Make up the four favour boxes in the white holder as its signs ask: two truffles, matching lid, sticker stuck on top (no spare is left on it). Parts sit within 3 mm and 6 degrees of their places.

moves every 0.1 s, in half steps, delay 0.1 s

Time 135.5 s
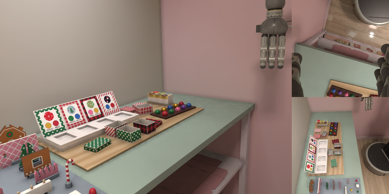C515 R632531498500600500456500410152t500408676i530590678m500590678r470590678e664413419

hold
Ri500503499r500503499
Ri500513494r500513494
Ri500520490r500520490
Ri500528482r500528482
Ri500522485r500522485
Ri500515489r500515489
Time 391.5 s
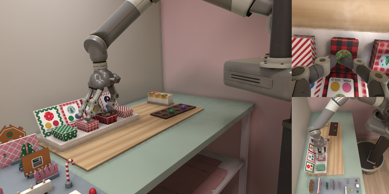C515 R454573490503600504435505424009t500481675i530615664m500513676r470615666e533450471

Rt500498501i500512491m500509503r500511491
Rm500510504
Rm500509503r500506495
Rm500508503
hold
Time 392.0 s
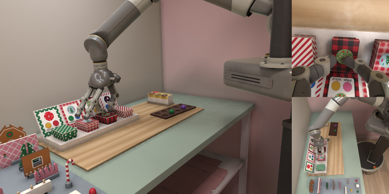C515 R454572490503600504435505424014t500480676i530624657m500517677r470624657e533450471

R500500497m500508502
R500494497503500498500m500507502
R506492505505500496500m500507502
R521496522m500501501
R527502530m500496499
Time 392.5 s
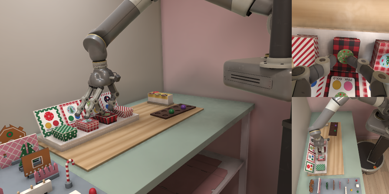C515 R455571491505600506435508424021t500480676i530624657m500524680r470625657e533449470

R514506519m500494498
R499510498
R488508487m500497499
R484504482
R482502479
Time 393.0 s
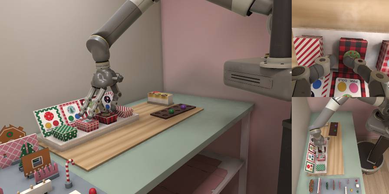C515 R456573493505600506435508425012t500480676i530624657m500515676r470625657e534449471

R483496478m500503502
R487486482m500504502
R493484490
R496490495
hold
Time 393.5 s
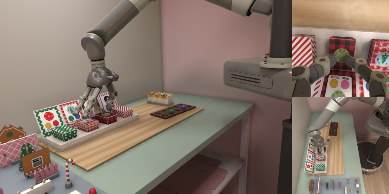C515 R453570488505600506435508425015t500480676i530624657m500518678r470625657e532449469

hold
hold
R509484516497500502500t500493500m500507500
R521470534496500505500
R537468560493500510500
R552478579490502513500
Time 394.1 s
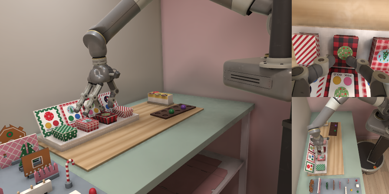C515 R455567492503600505435506424024t500476676i530624657m500523678r470625657e535446471

R559488591488502514500t500498500
R560494593486500515500
R559498591486502515500
R558498594488502514500
R558500594488500514500
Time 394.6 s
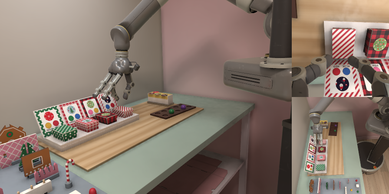C515 R470564515489599494434488426030t500472676i530624657m500525678r470625657e554441489

R558500594488500517500
R560502593488502517500
R560502593488502514500
R556500591488502514500
R556500591486502515500
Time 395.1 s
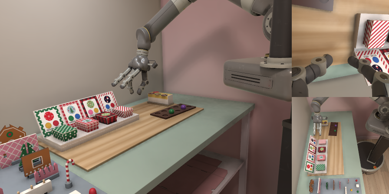C515 R486564541475595483437471428030t500472676i530624657m500526678r470625657e573446506

R560502593489502516500
R560502593489502516500
R559502591488500514500
R556502591488500514500
R552502586488502514500
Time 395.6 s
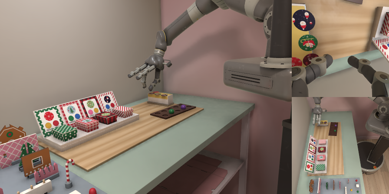C515 R502564566462588473442454433030t500472676i530624657m500526678r470625657e588461519

R548502577490502513500
R540508563493502510500
R528518547493500508500
R515518526495500504500
R504510509
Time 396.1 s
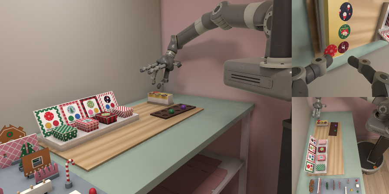C515 R514565585452580465447442438030t500472676i530624657m500526678r470625657e590483525

hold
hold
R498502501
R497512500
R498524497503500500500
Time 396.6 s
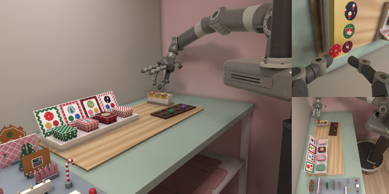C515 R514566587452580465447441439030t500472676i530624657m500526678r470625657e589487525

R498530497
R499526498
R499520498
R499512498
R500506500
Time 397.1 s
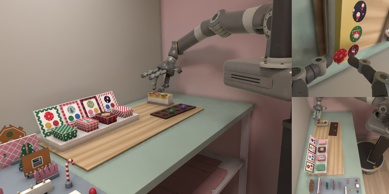C515 R514573586452580465447442438030t500472676i530624657m500526678r470625657e589489525

R500502500
hold
hold
R499500498t500504500m500495500
R496500498498500501500t500512500m500488500
R498500497
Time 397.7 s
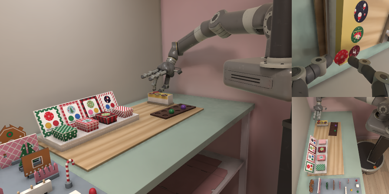C515 R514574586452580465447442438029t500473676i530624657m500525678r470625657e589490525

R499502498t500502499i500499501m500496498r500499501
Rt500500498i500493506m500498497r500495504
Rt500498499m500500498r500492507
Rt500505499i500492506m500494499r500492507
Ri500492506r500492506
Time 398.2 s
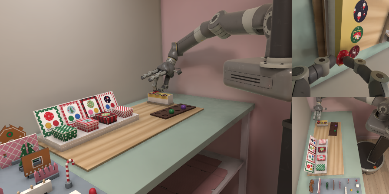C515 R513574586451580465447441439012t500479675i530620661m500515676r470621661e588491525

Ri500492506r500495504
Ri500492505r500496503
Ri500493504r500496503
Rt500501500i500495503m500499500r500499501
Ri500495503r500499500
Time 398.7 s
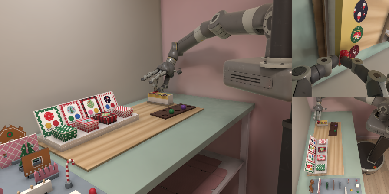C515 R513574586451580465447441439002t500484674i530608670m500510676r470612667e589490525

Rr500501499
Rm500499500
hold
hold
Rt500501501m500499500
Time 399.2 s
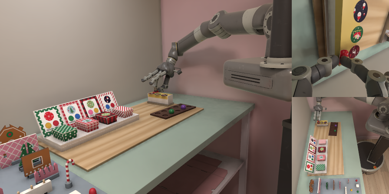C515 R513574586451580465447441439001t500485674i530603672m500509676r470608670e589490525

hold
Rm500499500
Rt500501500m500498500
Rt500501500
hold
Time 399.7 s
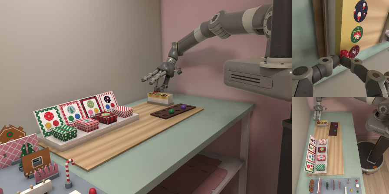C515 R513574586451580465447441439000t500486674i530603672m500509676r470608670e589490525

Rt500502500m500498499
hold
Rm500497499
hold
hold
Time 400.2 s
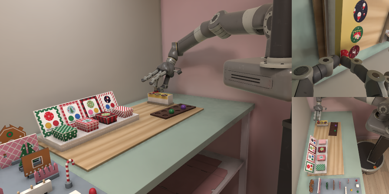C515 R513574586451580465447441439000t500487675i530603672m500509676r470608670e589490525

R496488495
R494476492
R494470492
R495474494m500497499
R496472495
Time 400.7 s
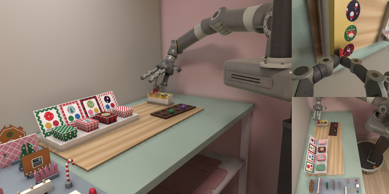C515 R512570584451580465448441439000t500487675i530603672m500508676r470608670e590486525

R494470492t500502499
R485482476
R472494459
R458500437m500497499
R447498422
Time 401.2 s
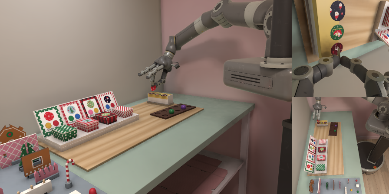C515 R508565579451580465447441439000t500487675i530603672m500508676r470608670e591477524

R443498415502500499500
R442498413
R441498412
R439500413
R439500413
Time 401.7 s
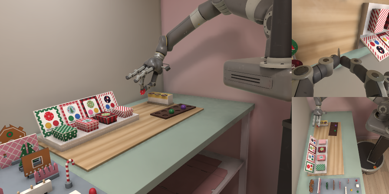C515 R493565556452581466447442438000t500487675i530603672m500508676r470608670e591464520

R441498412
R441498412500498500500
R442500413
R441500414500500500500
R442498413
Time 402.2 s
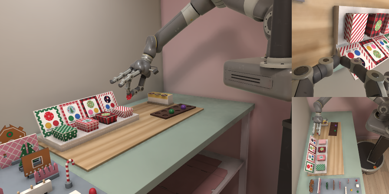C515 R476565532452581465447442438000t500487675i530603672m500508676r470608670e583457516

R441498412502500499500
R439500413
R441500414
R443500415
R442498413
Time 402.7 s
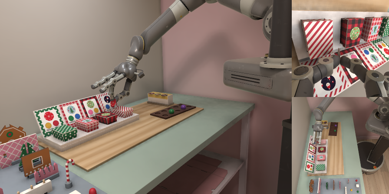C515 R459565507453581466446443438000t500487675i530603672m500508676r470608670e570453509

R441498412
R442500413
R442500413
R441498414
R441498412502500499500
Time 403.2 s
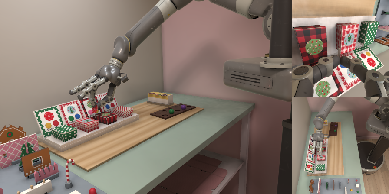C515 R443565483453581466446443438000t500487675i530603672m500508676r470608670e556452499

R442500413
R441500412
R442498416
R445500421
R458508437
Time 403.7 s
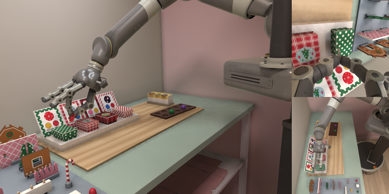C515 R426565459454582466446444437000t500487675i530603672m500508676r470608670e540453485

R474516459
R488512481501500502500
hold
hold
hold
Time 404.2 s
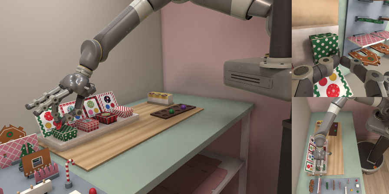C515 R420567449454582467446444437000t500487675i530603672m500508676r470608670e534456478

R505506506508500494500
R508510511515500486500e479480446
R506510508521500482500e469480423
R505510506526502478500t500502500e465488414
R502510503529502476500
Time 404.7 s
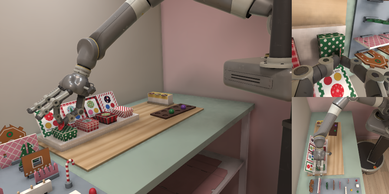C515 R421569451461588475442455432000t500487675i530603672m500508676r470608670e530453468

R500508500531500474500
R498506497529500476500
R496506495529500476500m500496498
R496506495529500476500
R496506495528500477500
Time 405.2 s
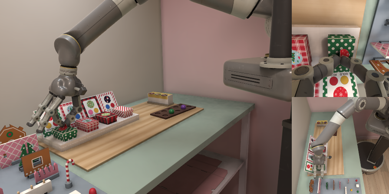C515 R421572452482598500435488425000t500487675i530603672m500508677r470608670e521457446

R498504497519500486500t500503499m500496499
hold
hold
hold
hold
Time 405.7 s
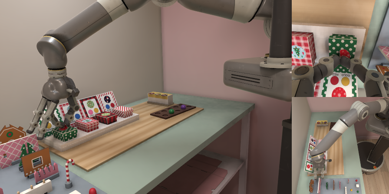C515 R421572451493599513435505424000t500487675i530603672m500508677r470608670e517465437

Rt500502499m500497499r500503498
Rt500501500m500499500r500501499
Rt500499500m500501500r500501500
Rt500498500m500503500
Rt500498500
